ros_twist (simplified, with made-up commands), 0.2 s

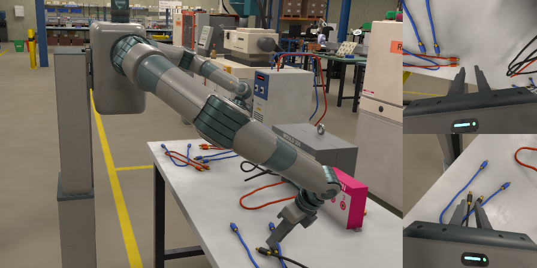R 435 -512 917, -23 45 -86, 89 46 0, 29. L 537 200 982, -39 -28 -88, 58 -81 0, 29. Base. Camera -99 -1466 1544, 29 92 -28, 96 -29 3

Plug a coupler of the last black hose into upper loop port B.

right_twist: {linear: {x: -0.029, y: 0.046, z: -0.046}, angular: {x: -0.04, y: 0.00, z: 0.07}}
right_gripper: {position: 0.029}
left_twist: {linear: {x: 0.000, y: 0.000, z: 0.000}, angular: {x: 0.00, y: 0.00, z: 0.00}}
left_gripper: {position: 0.029}
cmd_vel: {linear: {x: 0.000, y: 0.000}, angular: {z: 0.00}}
